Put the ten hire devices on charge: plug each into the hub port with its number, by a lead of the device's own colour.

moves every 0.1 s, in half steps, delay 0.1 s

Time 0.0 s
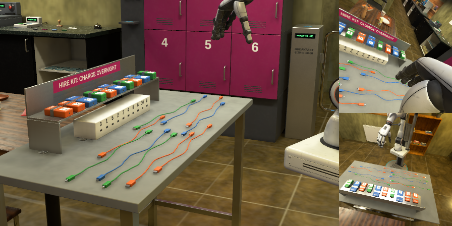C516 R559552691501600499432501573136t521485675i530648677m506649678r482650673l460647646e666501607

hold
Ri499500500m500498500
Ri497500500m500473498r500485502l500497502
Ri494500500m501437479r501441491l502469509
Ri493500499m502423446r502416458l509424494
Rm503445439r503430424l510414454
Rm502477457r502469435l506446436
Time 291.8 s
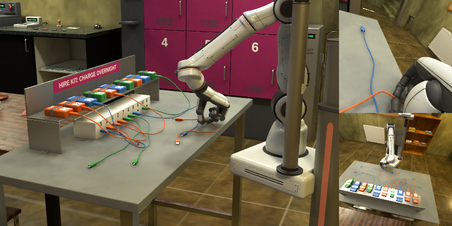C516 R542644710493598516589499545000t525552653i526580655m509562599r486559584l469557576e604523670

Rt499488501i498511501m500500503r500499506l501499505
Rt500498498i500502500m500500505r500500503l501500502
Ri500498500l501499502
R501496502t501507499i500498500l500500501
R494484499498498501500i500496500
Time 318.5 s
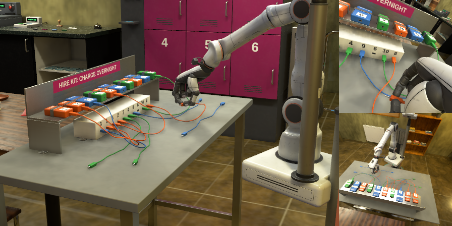C516 R516631732486598487435500576000t523554654i527579657m509564589r486560580l469559573e619523655

R490462514499532498500
R487456519500538500500
R481448521502546499500
R471440525502552499500
R460434530502560499500
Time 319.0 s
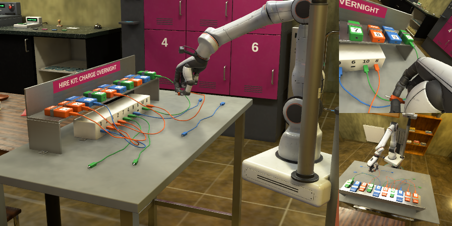C516 R512619738483598493467501594000t523554654i527579657m509564589r486560580l469559573e619523655

R450440533500564497500
R435450533500562497500
R424470534500556497500
R417496534500546500500
R415518533500536500500
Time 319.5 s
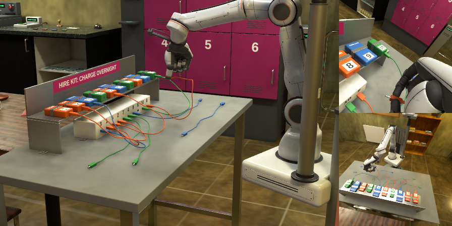C516 R498604748483598504523500597000t523554654i527579657m509564589r486560580l469559573e598527665

R431536527500520500500
R446544521
R464532515
R475516510
R488506504
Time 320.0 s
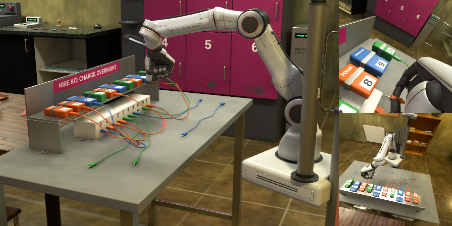C516 R480612755484599507540500592000t523554654i527579657m509564589r486560580l469559573e576538675

hold
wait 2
R503498500
hold
R506498501
hold
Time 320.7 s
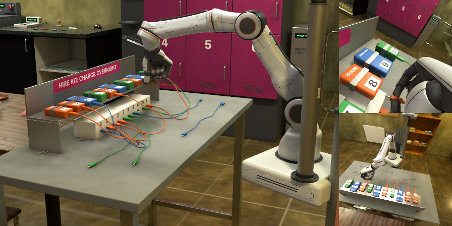C516 R478613755484598507539500592000t523554654i527579657m509564589r486560580l469559573e574539675

hold
R501498502500502500500
R498498501500506500500
R494498502502512499500
R491498504503516500500
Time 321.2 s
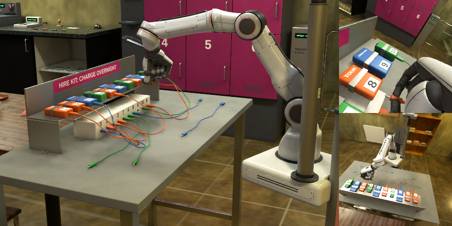C516 R479613756484598507541500591000t523554654i527579657m509564589r486560580l469559573e574539676

R491500504503516500500
R493500505503516500500
R492500503501514502500
R492500503500508500500
R495498503
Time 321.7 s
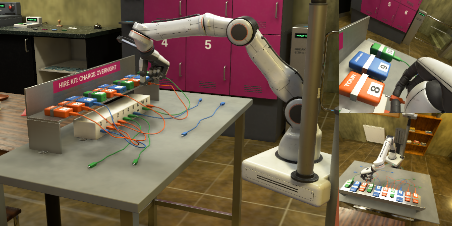C516 R476613757485598512554498584000t523554654i527579657m509564589r486560580l469559573e567545677

R495498503
R495496503
R497498502
R498498504
R500498503501500502500
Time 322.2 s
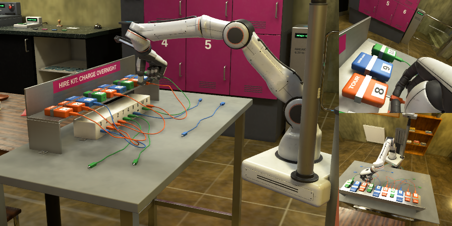C516 R474613758486598512555498584000t523554654i527579657m509564589r486560580l469559573e564547679

hold
hold
hold
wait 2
R498498501
R497498502
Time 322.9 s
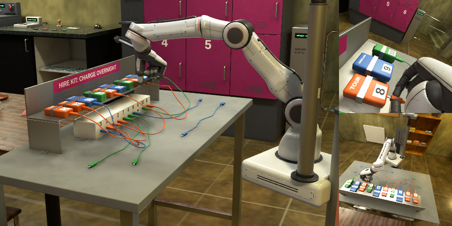C516 R473613758485598512555498584000t523554654i527579657m509564589r486560580l469559573e564547679

R495498503500504503500
R495498503501508504500
R495498503502510506500
R495498503502512506500
R493498505502512506500
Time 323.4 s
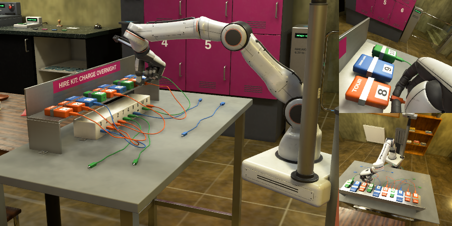C516 R472613759483598514559499581000t522554654i527579657m509564589r486560580l469559573e562549679

R493498505503512505500
R492498506503512505500
R492500506501510504500t510525487i505475483r499501499
R493498505501508504500
R493498505502506503500
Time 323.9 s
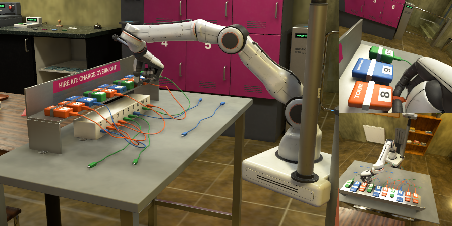C516 R470614759480596518567500574000t519555653i527578657m509564589r486561580l469559573e559552680

hold
Rt510524486
hold
hold
R498498501t506512494i503487493
